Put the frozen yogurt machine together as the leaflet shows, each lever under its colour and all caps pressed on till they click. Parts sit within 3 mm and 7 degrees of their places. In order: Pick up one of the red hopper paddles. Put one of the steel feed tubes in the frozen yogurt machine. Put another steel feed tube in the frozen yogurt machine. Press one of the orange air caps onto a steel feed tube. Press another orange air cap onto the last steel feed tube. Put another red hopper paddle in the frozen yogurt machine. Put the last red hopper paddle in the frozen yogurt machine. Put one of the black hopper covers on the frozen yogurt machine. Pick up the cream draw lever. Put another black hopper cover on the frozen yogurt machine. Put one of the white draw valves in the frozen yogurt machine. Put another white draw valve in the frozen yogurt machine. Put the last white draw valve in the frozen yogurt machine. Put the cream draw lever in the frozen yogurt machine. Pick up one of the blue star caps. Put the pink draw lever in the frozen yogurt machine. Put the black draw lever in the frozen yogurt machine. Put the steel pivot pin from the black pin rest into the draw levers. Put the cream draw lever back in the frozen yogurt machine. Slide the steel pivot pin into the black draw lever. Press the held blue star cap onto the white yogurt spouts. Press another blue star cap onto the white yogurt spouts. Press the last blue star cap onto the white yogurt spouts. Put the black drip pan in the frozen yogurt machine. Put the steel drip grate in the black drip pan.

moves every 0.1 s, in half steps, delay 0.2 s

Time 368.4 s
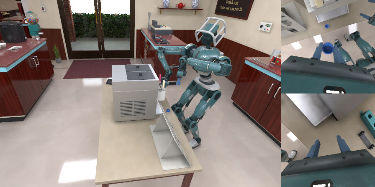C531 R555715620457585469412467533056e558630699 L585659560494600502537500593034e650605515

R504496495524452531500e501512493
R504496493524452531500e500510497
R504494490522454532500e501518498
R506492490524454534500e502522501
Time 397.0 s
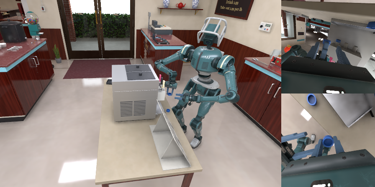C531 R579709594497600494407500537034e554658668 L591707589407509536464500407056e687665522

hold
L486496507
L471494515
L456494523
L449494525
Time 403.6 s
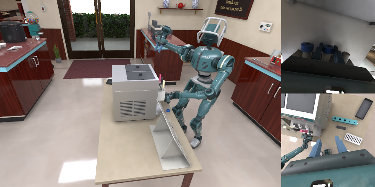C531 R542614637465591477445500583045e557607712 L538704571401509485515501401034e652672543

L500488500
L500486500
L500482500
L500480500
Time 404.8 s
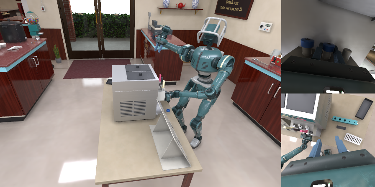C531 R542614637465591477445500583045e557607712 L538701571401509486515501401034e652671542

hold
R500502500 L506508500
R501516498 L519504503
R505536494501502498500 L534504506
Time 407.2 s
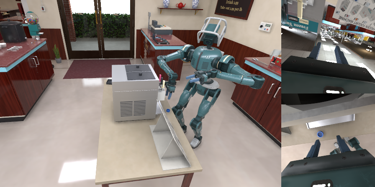C531 R572708567491600498482500598055e558641641 L597627528405515471529501404047e718624514

R505548467500502497500 L548420460503498500500
R501530480500502500500 L546444463503498500500
R499512489 L536472473500498500500
R500504497 L524496481
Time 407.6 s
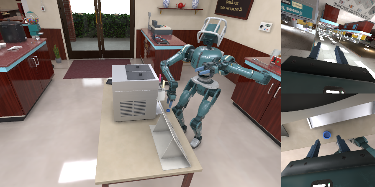C531 R574719560493600499484500599055e565647633 L608610519406516469532501405047e730621519

R497500500 L513504491
hold
hold
hold
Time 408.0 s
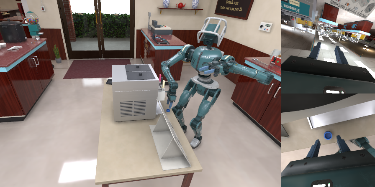C531 R574720559493600499484500599055e565648632 L611609517407516468532500405047e734622521

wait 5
R498512499
R498524499e505506497
R500538500500502497500e508512497
R500544500
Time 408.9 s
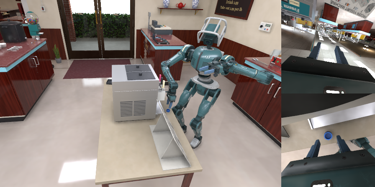C531 R573721559493600499485500599055e566649632 L611609517407516468532501405047e734622521

R500544500
R500536500
R500528500
R500522500
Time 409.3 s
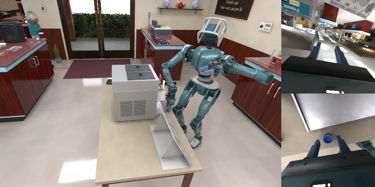C531 R573730559494600499485500599055e569653631 L611609517407516468532500405047e734622521

R500512500
hold
hold
R500500500500500500460
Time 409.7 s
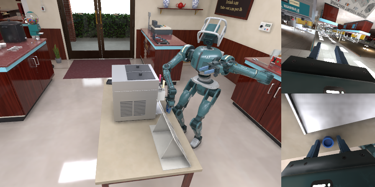C531 R573734559494600499485500599055e570655631 L611609517407516468532501405047e734622521

R500500500500500500460
R500500500500500500460
R500500500500500500460
hold
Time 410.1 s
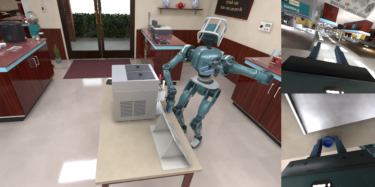C531 R573734559494600499485500599035e570655631 L611609517407516468532501405047e734622521

hold
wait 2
R503486497500498500500 L499506483502494501500
R508472491500494500500 L499512462503488503500
R516460472500480500500 L499518433503480508500
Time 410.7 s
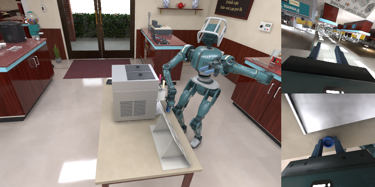C531 R573734559494600499485500599034e570655631 L611610516407516468533501406047e734622521

R528452453501464498500 L503522408501472517500
R529448445501454498500 L508518393495470524500
R525446447500450500500 L512510394487470531500
R516448453500450500500 L510500418481480534500
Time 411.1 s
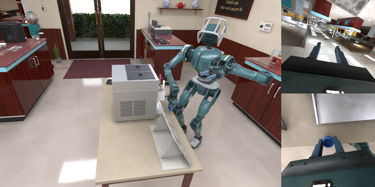C531 R578723550495600498462500592034e573649624 L612614497414505450550506414047e733624520

R511448459500450500500e522466469 L505496451477496533500
R508448467500452500500 L500500479474508527509
R501446472500456500500 L491510508473520519500
R498444475500458500500 L482520530474528515500
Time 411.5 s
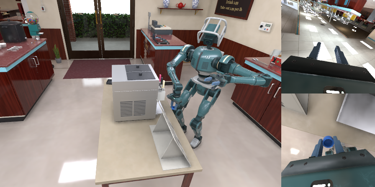C531 R581712541496600496430500572034e578643618 L613614484419477447553505416048e733627520

R495446485500460500500 L479536543476534506500
R487448497500464500500 L477558557478540494500e494504495
R479452509500468500500 L476576567482544487500
R481464516500478500500 L478592571484546478500
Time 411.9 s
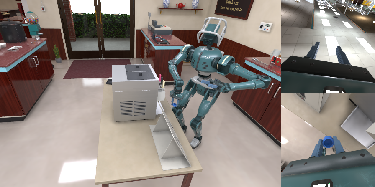C531 R581701538497600495414500550034e579638615 L609620491411466469535494406056e732629520

R486478517500486500500 L484612568486544470500
R492490509 L492622562490540465500
L497626556494534461500
R500500500500500500500 L500626543496526462500
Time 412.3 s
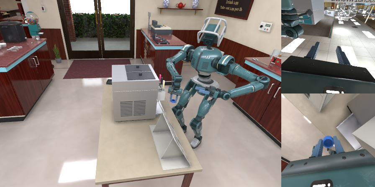C531 R577694541497600494407500536034e574634619 L605646508401485507496479402056e729630519

L501626535499520465500
R500500500 L490624533505516470500e456510483
L474614536511510478500e442522482
L456596551513510488500e428536483
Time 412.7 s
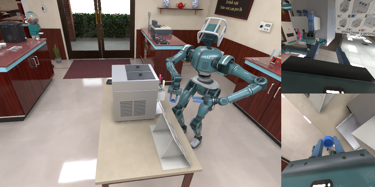C531 R577694541497600494407500536034e574634619 L604673516403510523476483404056e723632516

L447576568515512495500
L447548570516512500500
L454528563513510503500
L468516546509506502500
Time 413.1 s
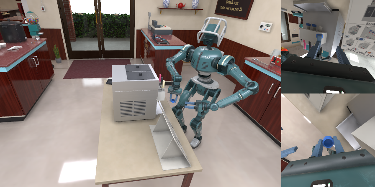C531 R577694541497600494407500536034e574634619 L594690529406512533467496406056e707641513

L481508528507502501500
L491502513
hold
hold
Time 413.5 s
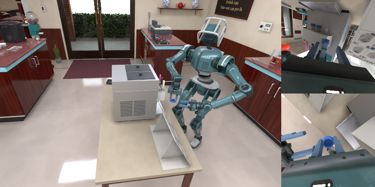C531 R577694541497600494407500536034e574634619 L589692536407509536464500407056e702645513

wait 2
L488496508
L473494516499502502500
L458492524
L450494528
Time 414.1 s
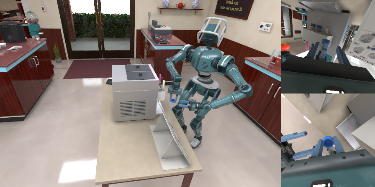C531 R577694541497600494407500536034e574634619 L587692537407509536464500407056e700646513

L454500526
L462502517
L468502512
L475502510
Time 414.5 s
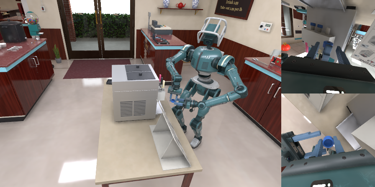C531 R577694541497600494407500536034e574634619 L577691543407509537463500407056e692649514

L486502507
L496500502
hold
L500500500500500500460
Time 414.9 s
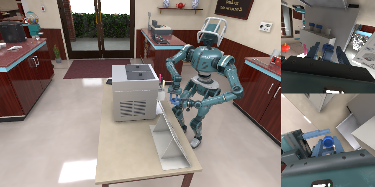C531 R577694541497600494407500536034e574634619 L572691544407509537463500407056e689650515

L500500500500500500460
L500500500500500500460
L500500500500500500460
L500500500500500500464
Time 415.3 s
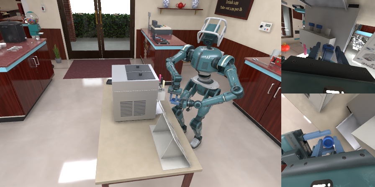C531 R577694541498600494407500536034e574634619 L572691544407509537463500407041e689650515

hold
hold
hold
R500500500500500500515
R500500500500500500511
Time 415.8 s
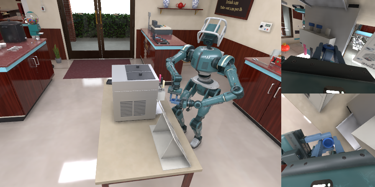C531 R577694541498600494407500536034e574634619 L572691544407509537463500407034e689650515

hold
hold
R500492500
R500474500
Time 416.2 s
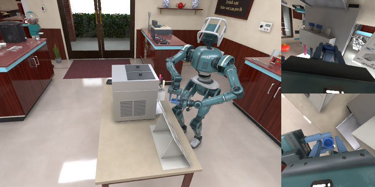C531 R577694541498600494407500536045e574634619 L572691544407509536463500407034e689650515

R500454503
R498436506e489460506
R492424522499504502500 L507504498
R484418547497508503500 L519510493500498500500
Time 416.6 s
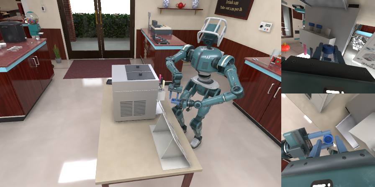C531 R577685541497600494407500536045e572629620 L572691544407509537463500407034e689650515

R475416571496512505500 L536526489500492500500
R471418586496514507500 L550542485500488500500
R469422594495518509500 L543556487500486500500
R466424597493520508500e450462597 L521562494500484500500
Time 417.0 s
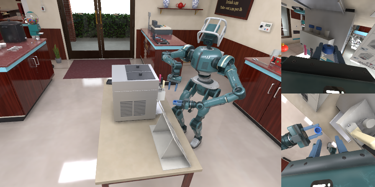C531 R572667555493599491410497544045e560620634 L579697542406509532468500405034e695654516

R465428599493520508500e460460598 L484564510500482500500
R464430603492522509500e468464602 L445562524500476500500
R464434603491522508500 L416550533500472500500
R462434605491522508500 L401538538498470499500
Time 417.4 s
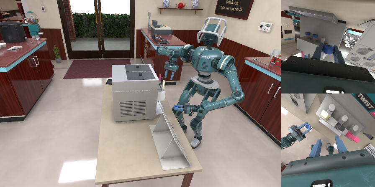C531 R565652574485598487417495555045e553614650 L579709543402508521479500402034e697663520

R464436603491522508500 L394522540498470499500
R465436605491522508500 L394508540500472500500
R464436606491520508500 L405494537503476500500
R462438608489518506500e516482609 L423484531501482498500e432526584
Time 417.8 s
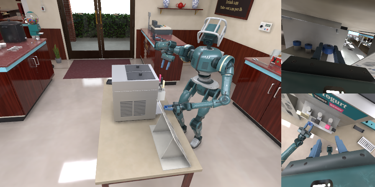C531 R556636599475595482429495570045e548608678 L554715551400508496504499400034e681690548

R464440606490518505500e525478612 L445480521500488500500
R464440603490518505500e528490599 L464476511499492502500
R469446594493514505500 L481484507
R473454580495510503500 L492492503
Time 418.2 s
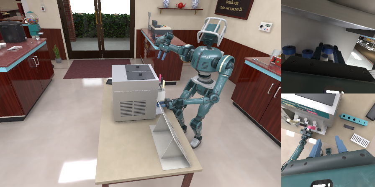C531 R547623622468592478439498580045e553605702 L542711556401508486514500401034e670693560

R480464560496506502500
R486474541499504502500
R490486523
R495496509500502500500
